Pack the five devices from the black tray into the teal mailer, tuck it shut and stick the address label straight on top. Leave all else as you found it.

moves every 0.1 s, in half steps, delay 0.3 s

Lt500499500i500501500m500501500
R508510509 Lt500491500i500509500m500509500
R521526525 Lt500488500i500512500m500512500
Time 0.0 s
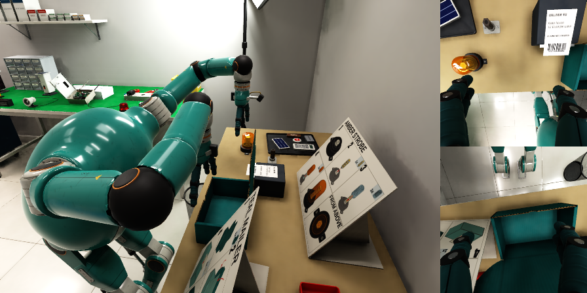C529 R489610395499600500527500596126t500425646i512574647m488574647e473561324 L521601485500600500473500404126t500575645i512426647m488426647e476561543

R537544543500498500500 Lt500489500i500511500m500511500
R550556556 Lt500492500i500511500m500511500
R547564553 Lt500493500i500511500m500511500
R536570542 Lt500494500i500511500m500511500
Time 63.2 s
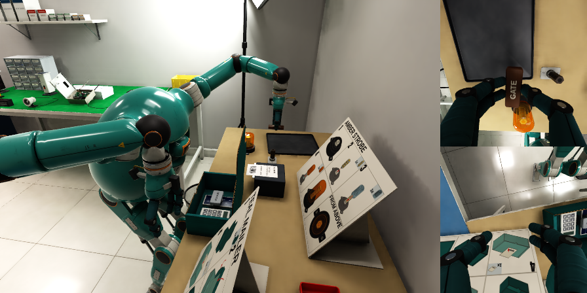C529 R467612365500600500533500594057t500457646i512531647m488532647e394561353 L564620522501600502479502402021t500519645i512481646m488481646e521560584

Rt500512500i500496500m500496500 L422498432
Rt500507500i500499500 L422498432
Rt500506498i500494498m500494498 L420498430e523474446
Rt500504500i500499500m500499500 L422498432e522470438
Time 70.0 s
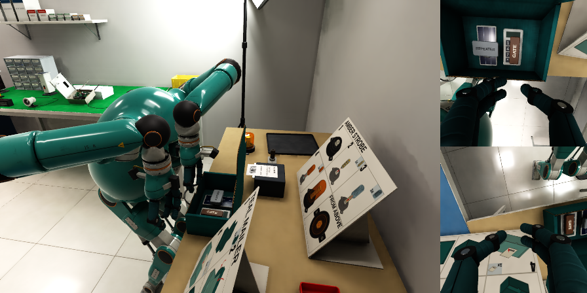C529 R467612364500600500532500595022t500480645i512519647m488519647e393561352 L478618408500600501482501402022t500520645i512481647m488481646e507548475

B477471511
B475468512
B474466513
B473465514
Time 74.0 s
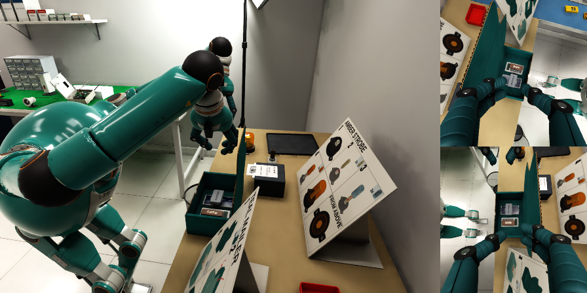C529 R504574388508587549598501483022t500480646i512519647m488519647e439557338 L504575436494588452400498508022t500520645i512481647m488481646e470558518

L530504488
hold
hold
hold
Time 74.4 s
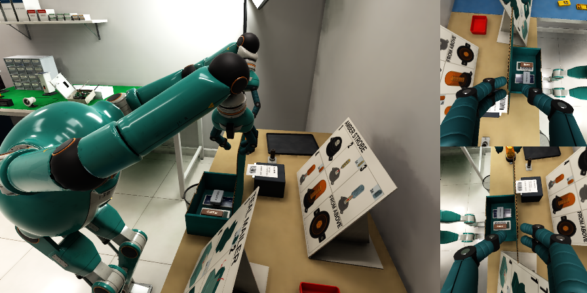C529 R511575387508587549598501482022t500480646i512519647m488519647e442558342 L519574436490587451402499519022t500520645i512481647m488481646e473558507

hold
hold
L501498498
hold
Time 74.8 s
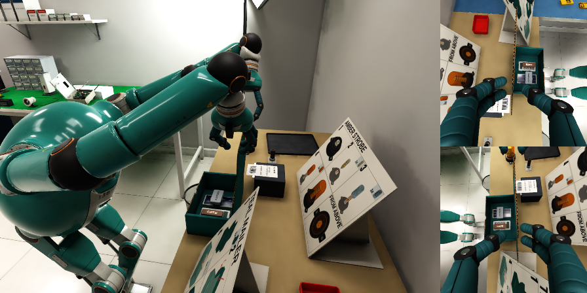C529 R511575387509587549598500482022t500480646i512519647m488519647e441557342 L520574436491587451402500518022t500520645i512481647m488481646e473558506

L501500498
hold
hold
R499514504 L493512492
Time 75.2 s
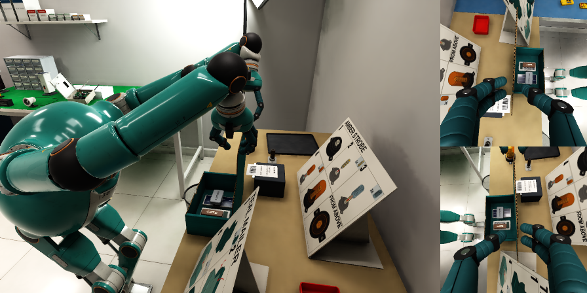C529 R511575387509587549598500482022t500480646i512519647m488519647e441558342 L520574435491587451402500518022t500520645i512481647m488481646e473558506

R498528509 L487526484499500502500
R498536512 L486534479
R500534516 L489532478
R501532514 L492532481e501506506
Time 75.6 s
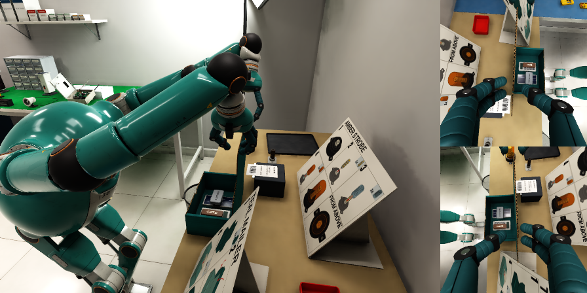C529 R511576388509587549598500482022t500480646i512519647m488519647e441558342 L520575435491587451402500518022t500520645i512481647m488481646e473558506

R501526514 L497526485e500504503
R501516508 L498514493e503510503
Le502502501
L500502500
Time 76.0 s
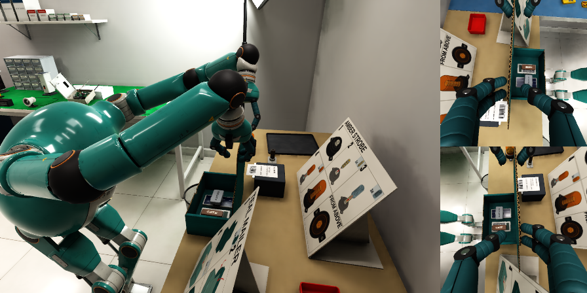C529 R511583391509587549598500482022t500480646i512519647m488519647e441562339 L517583430491587451402500518022t500520645i512481647m488481646e474562508

Rt500504500i500496500m500496500 Lt500496500i500505500m500504500
Rt500505500i500495500m500495500 Lt500495500
Rt500505500i500495500m500495500 L500500500t500495500i500506500m500505500
Rt500505500i500495500m500495500 Lt500495500i500506500m500505500
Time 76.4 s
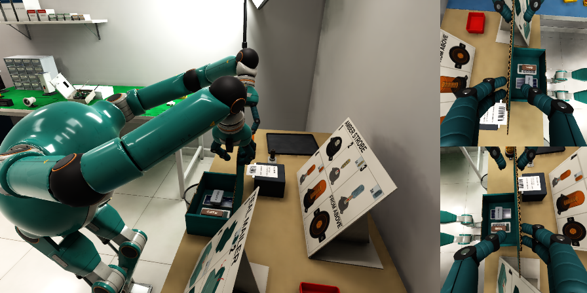C529 R511586392509587549598500482022t500480646i512519647m488519647e442564339 L517585429491587451402500518022t500520645i512481647m488481646e474562508

Rt500505500i500495500m500495500 Lt500495500i500506500m500505500
Rt500505500i500495500m500495500 Lt500495500i500506500m500505500
Rt500505500i500494500m500494500 Lt500495500i500506500m500505500
Rt500505500i500494500m500494500 Lt500495500i500506500m500505500
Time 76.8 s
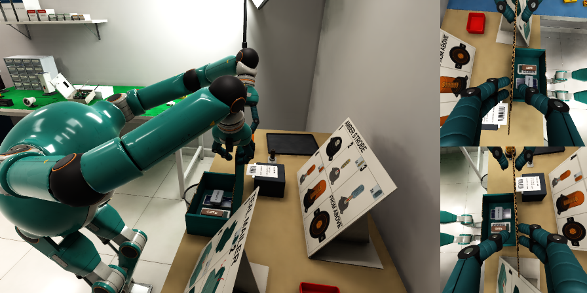C529 R511585392509587549598500482012t500485646i512514647m488514647e442563339 L517584429491587451402500518011t500515646i512487647m488486646e474562508

Rt500505500i500494500m500499500 Lt500499500m500505500
Rt500505497i500495497m500495497 Lt500498499i500502499m500501500
Rt500513492i500490494m500489494 Lt500490495i500508496m500505497
Rt500520488i500484491m500483492 Lt500481490i500513493m500511494
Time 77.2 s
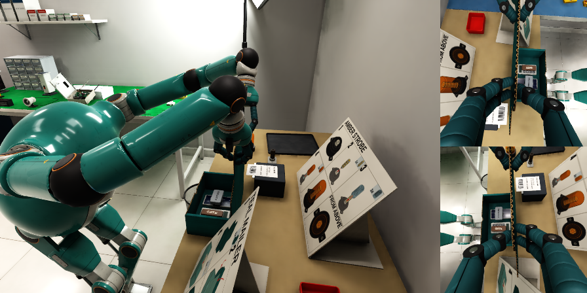C529 R511585392509587549598500482001t500491646i512509647m488509647e442563339 L517584429491587451402500518001t500510646i512493647m488491647e474562508

Rt500520488m500484492 L500502500t500477487i500518491m500515492
Ri500484492
Rt500519489
hold
L500500500t500479489i500518491
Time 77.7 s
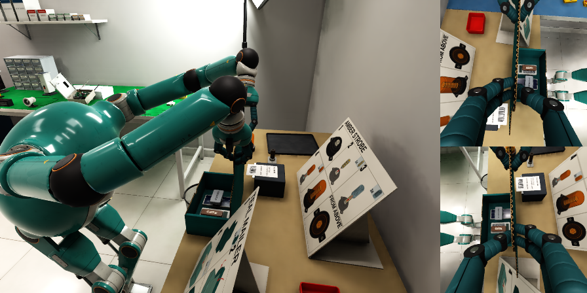C529 R511586392509587549598500482000t500493644i512507646m488507646e442563339 L517585429491587451402500518000t500508645i512494647m488493646e474562508

hold
hold
L499500502
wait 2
R493500502498498490500 L495502503499502489500
R488500506496498479500 L489502507498504477500
R484502507495496471500 L484504510495504471500
R482504506494494467500e461496453 L482506509495506468500
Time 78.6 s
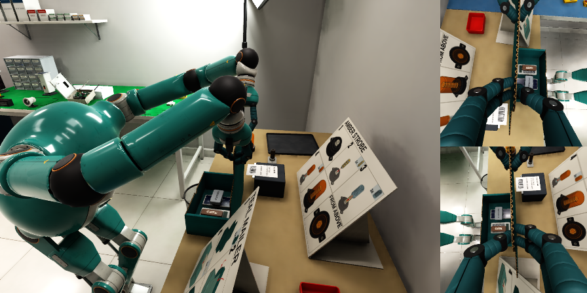C529 R511586392510587549598499482000t500493644i512507646m488507646e442563339 L517585429492587451402501518000t500508645i512494647m488493646e474562508

R484506507492494465500e463500457 L484508510496506466500
R482508509491494467500e466504462 L483510512498506465500
R484512510491494467500 L484512513496506463500t500480489i500520490
R487516510491496467500i500482491m500486494 L487516513498506465500
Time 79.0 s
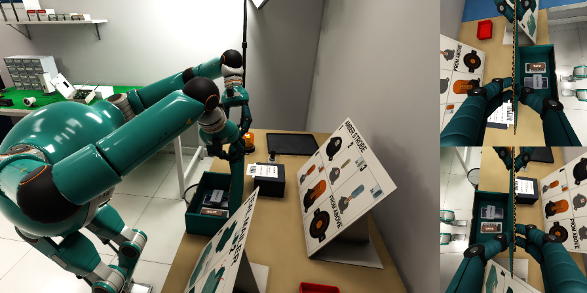C529 R508586393528584546596476486000t500493644i512508646m488507646e435563330 L514585430509585447405524521000t500508645i512493647m488494646e472563519

R488520508491496467500 L488520511500506464500
R490524510490494468500 L490522512500504464500i500522489m500513494
R491526511488494467500 L491526514500504464500
R493528512488496467500 L493528515500504464500
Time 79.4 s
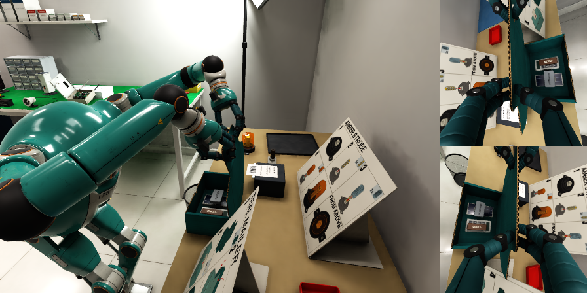C529 R504586395551576541585447492000t500494644i512509646m488507646e425565320 L510586432532576443418552524000t500507645i512492647m488494646e466564533

R496530512488498470500 L494530513502502466500
R497532510488498470500 L496528512502502466500
R498530509488496467500e489516488 L497528513502502466500
R500530510488498467500e495516493 L497526513500502464500
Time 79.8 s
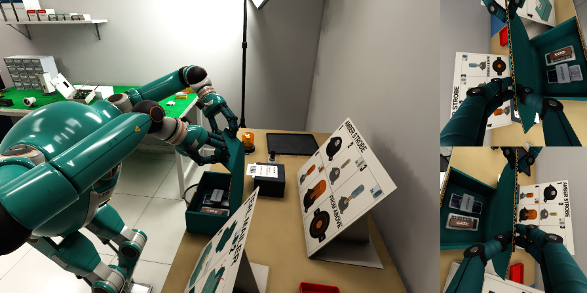C529 R502589396566565537570429499000t500494644i512509646m488507646e421566316 L508588433548565441434571524000t500507645i512492647m488494646e463565539

R500530510490500468500 L498526512500502464500
R501530508490500471500 L500526510502500466500
R504528508490500474500 L500522510501500470500
R505526507492500478500 L501520508502500476500
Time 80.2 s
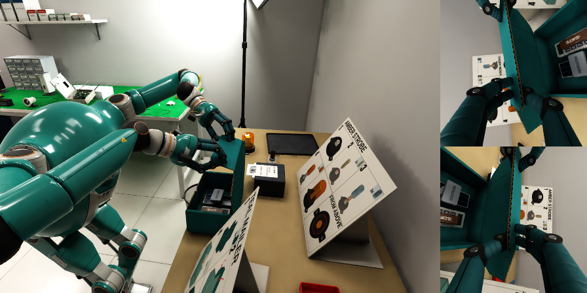C529 R500592397581549533549413507000t500493644i512508646m488508646e418569314 L506592435563549440456586524000t500508646i512493647m488494646e460569544

R505518507494500488500 L502516507501500486500e499508502
hold
Ri500484493
hold
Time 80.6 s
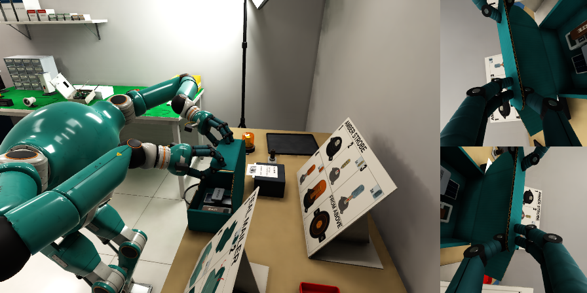C529 R500596399589534530531406514000t500493645i512507645m488508646e419575313 L506595436572534440476594524000t500509646i512493647m488494646e460575546

R506506502502500504500t500515492i500488495m500488495 L503506503502498504500t500484491i500516493m500509496
R506500502503500513500t500505498i500496499m500496499 L505502504503498513500t500494498i500506498m500503499
R507496501505500522500t500499500i500501500m500501500 L506496502504500521500t500501500i500499500m500499500
R508490499509500528500t500498500i500502500m500502500 L508490506503498528500t500502500i500498500m500498500
R508488493509502533500t500497500i500503500m500503500 L509486508501498534500t500503499i500497500m500497500
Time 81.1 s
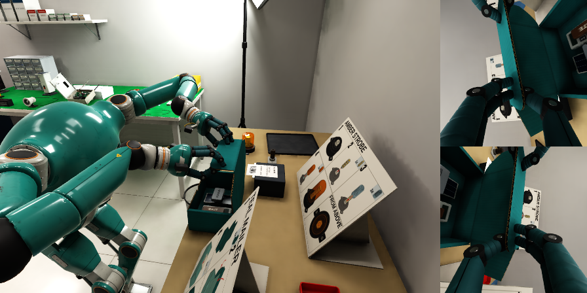C529 R500596399589534530531406514000t500492645i512507645m488508646e419576313 L506595436572534440476594524000t500509646i512493647m488494646e460575546

R508484483511502540500t500497499i500504500m500504500 L513482516500498541500t500504499i500496499m500497499
R508478471515502545500t500490499i500510500m500509500 L517480527502498548500t500509500i500490499m500490500
R507476457515504548500t500492500 L521476538503496551500t500508500i500490499m500489500
R507476447515504551500i500506501 L524476547503494554500
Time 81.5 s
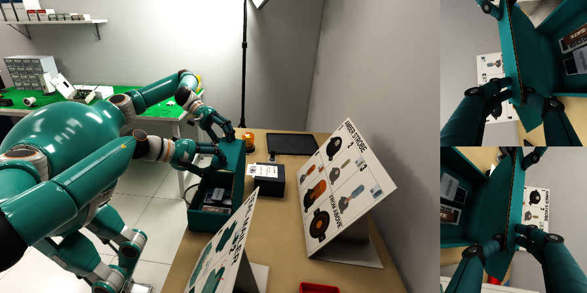C529 R501595398581548533548413508003t500489645i512510646m488510646e419571314 L507593437565548441458587525004t500511646i512489647m488490646e459570546

R510486444513506554500 L528484551507492555500i500498500m500497500
R513496446506510556500e531486525 L532496546511490553500i500501500m500501500
R518510458499512556500e547480541 L532510534518488551500i500502500
R520520472493514553500 L529520521526488547500
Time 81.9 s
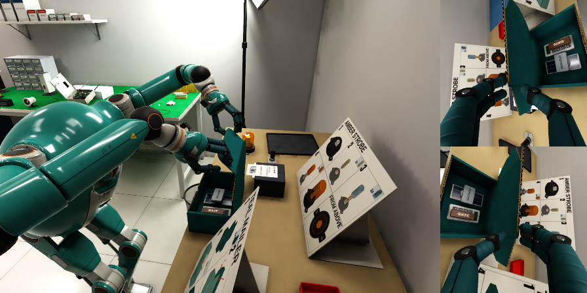C529 R502590389561570537576435497020t500481645i512518646m488518646e417566314 L511589445544570444428565524022t500519646i512479646m488480646e458565546

R523524478490514551500 L528524513529486544500
R522524479488512547500 L527522511527486540500
R515518484490510538500 L521518509520488532500
R510512490493508525500 L515514507515492523500
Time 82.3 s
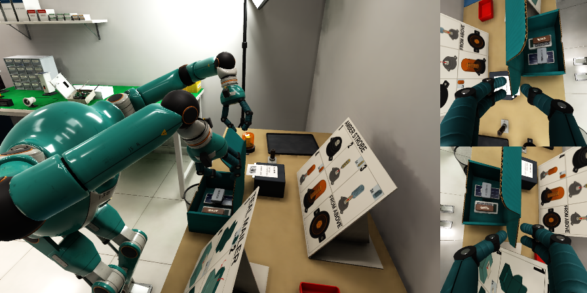C529 R505592379527590533596476488021t500481645i512519647m488519646e430562326 L518591453513590459406524524022t500520646i512480646m488481646e467563531

R505508494494506513500 L507506503508496512500
R503502497497502503500
R501500498500500500500
R500500500 L500500500501500498500
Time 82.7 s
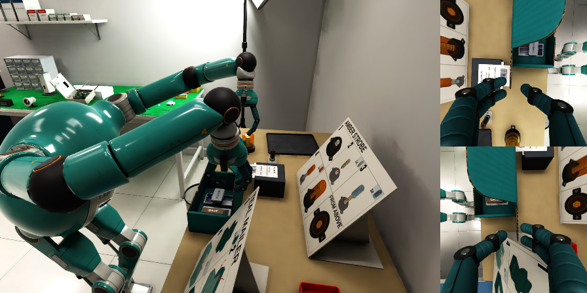C529 R508596376506596527599499483021t500481645i512519647m488519646e438562334 L521595455496596472402501519022t500520646i512481646m488481646e471562520

R502504501 L500502500
R503518505498500496500 L499514492500500497500
R504536508498500493500 L499526486499500494500
R504542508499500494500 L498534483e499508507
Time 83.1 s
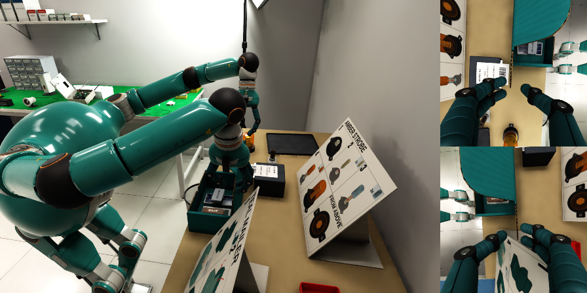C529 R508596375504596527598501482021t500481645i512519647m488519646e439562336 L522595455495596473402500518022t500520646i512481646m488481646e472562519

R503538505t500503500i500496500m500497500 L498536483500498497500
R502524504t500504500i500495500m500496500 L500536487
Ri500495500 L501532493498500499500
R500500500t500504501i500495500m500496501 L499518494
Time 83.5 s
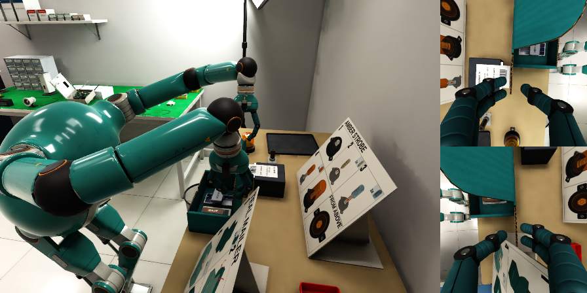C529 R509603377508596526598497482021t500481645i512519647m488519646e438565333 L521601452497596474402502518022t500520646i512481646m488481646e472564520

Rt500504501i500495500m500496501
Rt500505500i500495500m500496500
Rt500506500i500499500m500494500 Lt500495500i500504500m500503500
Rt500506500m500494500 Lm500504500
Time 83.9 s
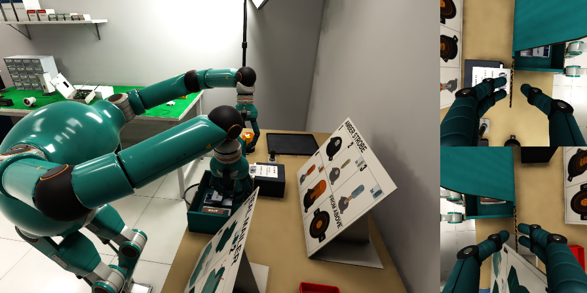C529 R509605377508596526598497482013t500485645i512514647m488515646e438566333 L521606451498596473402503518022t500520646i512481646m488481646e472566521

Rt500505500m500495500 Lt500495500i500504500m500504500
Rt500501499i500498499m500498499 Lt500495500i500504500m500504500
Rt500508495i500492497m500493496 Lt500495500i500504500m500504500
Rt500516491i500486494m500487493 Lt500495500i500504500m500504500
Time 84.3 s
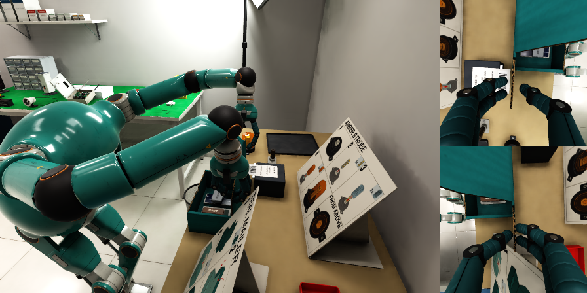C529 R509605377508596526598497482002t500492646i512511647m488509647e438566333 L521606451498596473402503518015t500516646i512484646m488484646e472566521

Rt500521488i500483492m500483491 Lt500495500i500504500m500504500
Rm500484492 Lt500495500i500504500m500504500
Ri500485493 Lt500495500i500505500m500505500
Li500505500m500505500
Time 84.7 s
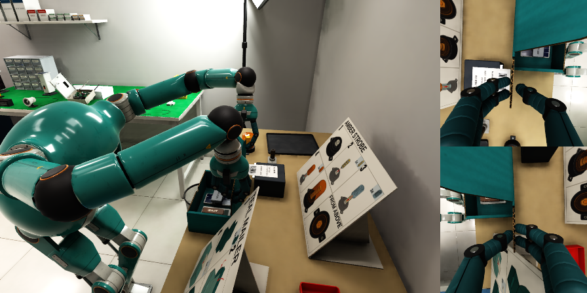C529 R509605377508596526598497482000t500493645i512509646m488508646e438566333 L521606451498596473402503518007t500511646i512487646m488487646e472566521

Lt500495498i500503499m500503499
Lt500487493i500509495m500509495
Lt500480488i500515492m500514492
Lt500479487i500516492m500516492
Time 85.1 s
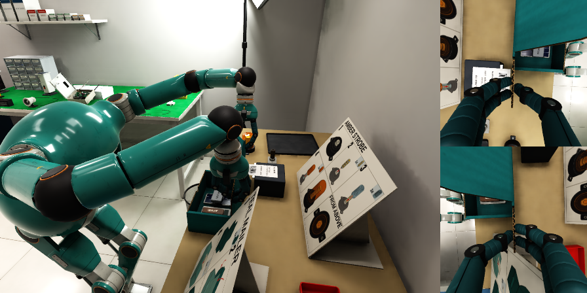C529 R509605377508596526598497482000t500494645i512508646m488508646e438566333 L521606451498596473402503518000t500508646i512490647m488491647e472566521

Li500517492
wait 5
R496500502500510500500 L496500502500490500500
R490500502501522498500 L490500502500478500500
R486500504501532498500 L484500500500468500500
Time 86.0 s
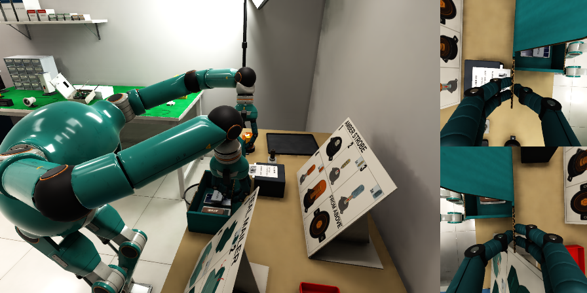C529 R509605377508596526598497482000t500494644i512508646m488508646e438566333 L521606451498596473402503518000t500505645i512491646m488491646e472566521

R485500506502540501500e483490483 L482500501499460502500
R485500506502542501500e478488482 L480500499497458500500
R484500507503542500500e481486485 L480500496497458500500
R485500509503542500500 L481500492499458502500t500480489i500515493m500518492
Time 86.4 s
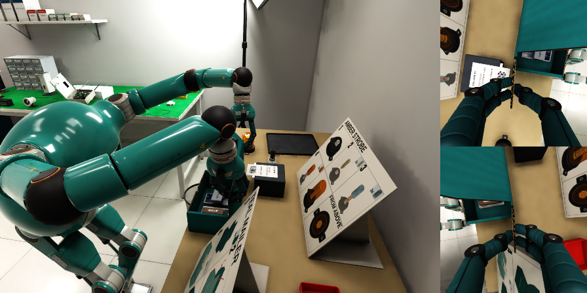C529 R507605378512596525595496468000t500494644i512508646m488508646e436565330 L520606451503596473400504503000t500505645i512491646m488491646e471565523

R487498507502544501500 L483500489499456502500
R488500508502544501500 L483500486498456499500
R490500510501542498500 L481500485498458499500e495482496
R490500510501542498500 L483500483497458500500e496480492
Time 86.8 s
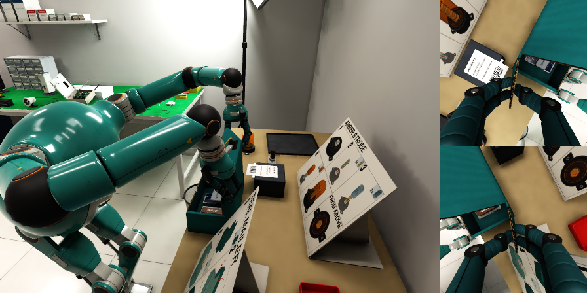C529 R504606379519596521580497439000t500494644i512507645m488509646e432563327 L516606450511596474404503471000t500505645i512492646m488490646e469563528

R491498511503544500500 L484500482497458500500
R493498512503544500500 L485500480499458502500
R494500511501544498500e501484508 L486500479499458502500
R494500511501544498500e501480511 L486500479497458500500
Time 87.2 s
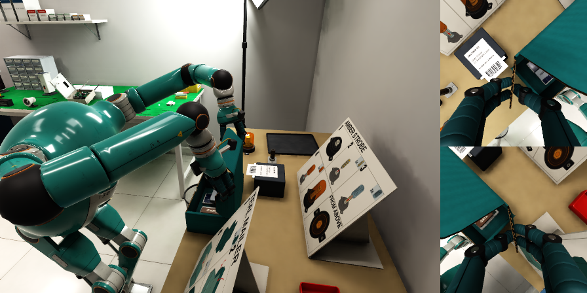C529 R502606381525596514556497417000t500494644i512507645m488509646e430561326 L512607448519596478419503441000t500505645i512491646m488490646e467560528

R496500512503542500500t500519490m500481492 L488500477497458500500t500481489i500517492
R497500513502542501500 L489500478500458500500
R499500514502542501500 L492500478500458500500
R500500513501536498500 L494500482497466500500
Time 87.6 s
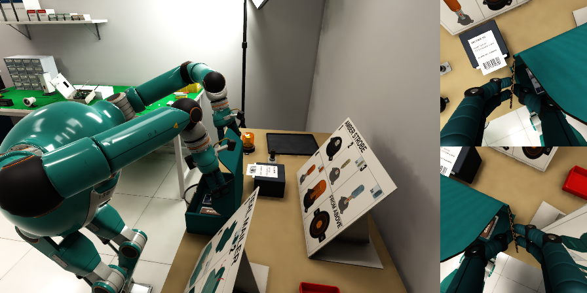C529 R500606383529595506526498403000t500494644i512507645m488509646e430557328 L510607444525595484442501418000t500505645i512491646m488491646e468557524

R501500508501528498500 L496500486497474500500
R501500506 L499500492500486500500
R500500503500504500500
R500500500500502500500 L500500497500500500500
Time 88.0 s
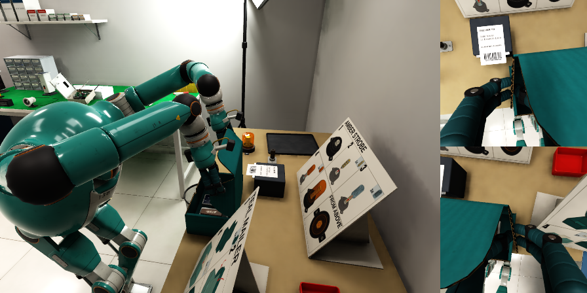C529 R500606385530595498496499400000t500494645i512507645m488509647e433555332 L508607441529595491469500405000t500505645i512491646m488491646e469555518

hold
R501500498500498500500t500514492i500490495m500486493 L500500500500502500500t500485492i500513494m500513494
R501500496500490500500t500505498i500496499m500495498 L500500503500512500500t500495497i500505498m500505498
R501500493500478500500t500499500i500501500m500501500 L501500508500522500500t500501500i500499500m500499500
